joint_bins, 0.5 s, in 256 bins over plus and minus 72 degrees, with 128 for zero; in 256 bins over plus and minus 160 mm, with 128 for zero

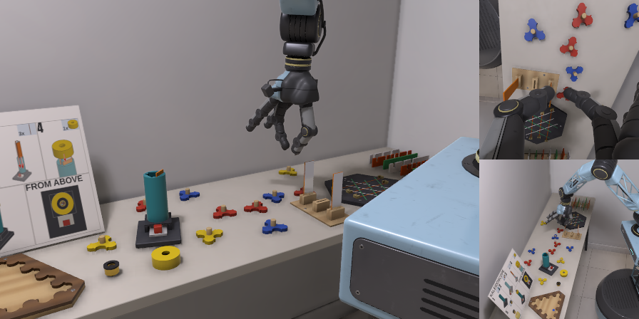R joints -7 36 -45 118 46 39 -56, 574 -280 172, 8 -1 -100, 97 -21 8, 14, tips 0 -20 176, 30 125 157, 0 18 178, -30 124 157. Torso joints 484. Camera 39 507 424, 64 -71 -30, -75 -66 -2

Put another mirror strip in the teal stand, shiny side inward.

135 132 126 126 131 131 129 24 128 128 128 128 128 128 128 128 128 128 128 128 128
